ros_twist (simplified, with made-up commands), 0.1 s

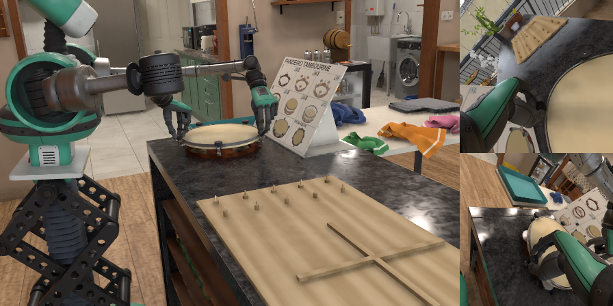R 359 82 67, 4 2 -100, 72 69 4, 16, tips 15 31 124, 24 61 125, 6 64 125, -10 43 56, -22 42 51. L 631 20 71, 0 -4 -100, -7 100 -4, 19, tips 16 -31 124, 24 -65 126, 6 -64 125, -10 -42 56, -22 -42 50. Base. Camera 258 -1365 444, 18 94 -30, 98 -20 -6

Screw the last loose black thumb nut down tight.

right_twist: {linear: {x: 0.000, y: 0.000, z: 0.000}, angular: {x: 0.00, y: 0.00, z: 0.00}}
right_gripper: {position: 0.001}
right_thumb: {thumb_x: 0.000, thumb_y: 0.000, thumb_z: 0.000}
right_index: {index_x: 0.000, index_y: 0.000, index_z: 0.000}
right_middle: {middle_x: 0.000, middle_y: 0.000, middle_z: 0.000}
right_ring: {ring_x: 0.000, ring_y: 0.000, ring_z: 0.000}
right_little: {little_x: 0.000, little_y: 0.000, little_z: 0.000}
left_twist: {linear: {x: -0.006, y: -0.002, z: -0.003}, angular: {x: 0.01, y: 0.01, z: 1.48}}
left_gripper: {position: 0.023}
left_thumb: {thumb_x: 0.001, thumb_y: 0.025, thumb_z: 0.004}
left_index: {index_x: 0.003, index_y: -0.013, index_z: 0.001}
left_middle: {middle_x: 0.000, middle_y: -0.010, middle_z: 0.000}
left_ring: {ring_x: 0.000, ring_y: 0.000, ring_z: 0.000}
left_little: {little_x: 0.000, little_y: 0.000, little_z: 0.000}
cmd_vel: {linear: {x: 0.000, y: 0.000}, angular: {z: 0.00}}
